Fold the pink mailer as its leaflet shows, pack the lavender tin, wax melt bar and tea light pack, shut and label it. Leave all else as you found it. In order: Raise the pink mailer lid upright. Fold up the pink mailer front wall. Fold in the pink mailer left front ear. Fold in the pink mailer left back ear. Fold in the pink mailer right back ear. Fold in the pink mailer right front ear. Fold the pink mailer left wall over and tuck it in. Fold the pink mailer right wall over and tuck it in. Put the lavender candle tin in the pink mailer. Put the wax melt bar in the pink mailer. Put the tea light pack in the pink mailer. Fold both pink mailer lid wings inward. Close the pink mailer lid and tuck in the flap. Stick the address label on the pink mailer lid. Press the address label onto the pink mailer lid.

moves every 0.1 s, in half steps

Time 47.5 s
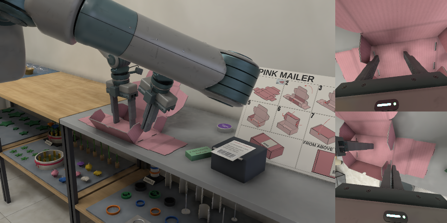C519 R480606514472591530568541439009e530538416 L456621553504600504576500434084e394505586

R518456509487532509515
R508478510487538511500
R503488511487542511511
R501492511487542511500
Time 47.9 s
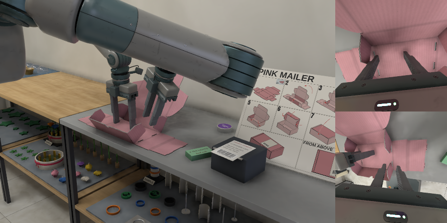C519 R482600515473592529551539423035e531535417 L456621553504600504576500434084e394505586

R501494513487542511510
R501496513487542511500
R501496513487540511510
R501496513487540511500
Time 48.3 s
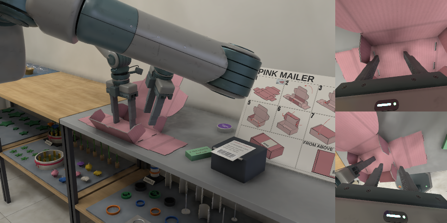C519 R482599517474592528527535410055e531536419 L456621553504600504576500434084e394505586

R501498511485542511511
R501498511485542511500
R499498512487542511510
R499498512487542511500
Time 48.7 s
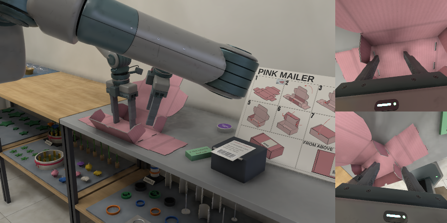C519 R482598519475593527504528404076e530537422 L456621553504600504576500434084e394505586

R499500510487542511511
R501500511487542511500
R501500511487540511510
R499498512487540511500
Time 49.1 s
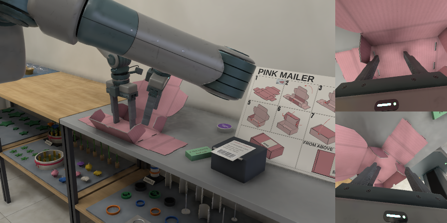C519 R482598521475593526477520405097e529538425 L456621553504600504576500434084e394505586

R499498512487542511511
R499498510487542511500
R499500510487542511510e498500516
R499500512487540511500
